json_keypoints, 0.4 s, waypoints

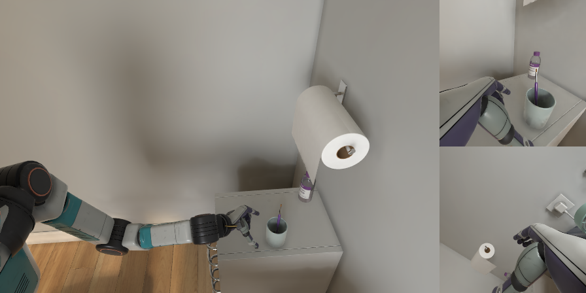R 617 -135 995, 7 100 6, 100 -7 -4, 93, tips 15 -10 122, 21 103 119, 4 105 123, -13 105 119, -28 102 98. L 624 277 683, 64 -10 -76, -20 -98 -4, 65, tips 15 10 122, 16 -103 119, 7 -36 87, -8 -31 78, -18 -32 71. Camera 518 -248 1461, 1 77 -63, 100 -5 -5
{"right": {"points": [608.2, -254.6, 987.2, 560.3, -131.3, 997.2, 673.0, -139.0, 992.5], "thumb": [14.8, -9.7, 122.0], "index": [21.3, 103.4, 119.1], "middle": [3.9, 105.1, 122.9], "ring": [-12.6, 105.4, 119.5], "little": [-28.3, 101.5, 98.4]}, "left": {"points": [547.8, 288.5, 774.7, 615.8, 235.2, 681.2, 632.7, 318.1, 684.6], "thumb": [15.2, 9.9, 122.2], "index": [15.8, -103.5, 118.5], "middle": [6.7, -36.1, 86.7], "ring": [-8.4, -31.5, 78.1], "little": [-18.1, -32.1, 70.6]}}

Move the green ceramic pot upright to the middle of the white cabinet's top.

{"right": {"points": [608.2, -254.4, 987.6, 560.2, -131.2, 997.6, 672.9, -138.8, 992.9]}, "left": {"points": [545.5, 293.7, 766.5, 619.2, 240.7, 677.3, 631.2, 324.1, 677.6], "thumb": [15.8, 9.9, 121.9], "index": [16.0, -103.5, 118.1], "middle": [6.7, -36.4, 86.3], "ring": [-8.4, -31.5, 77.1], "little": [-18.3, -32.5, 70.2]}}
